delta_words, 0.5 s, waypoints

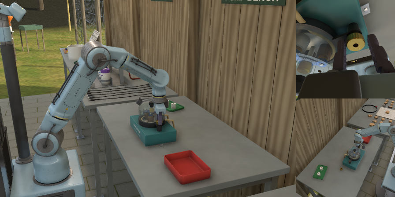R 43 558 1338, 0 100 0, 10 0 -99, 35. Base. Camera 671, 0 32 95, 100 1 0

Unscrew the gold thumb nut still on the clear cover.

R right 16 near 8 cw 65
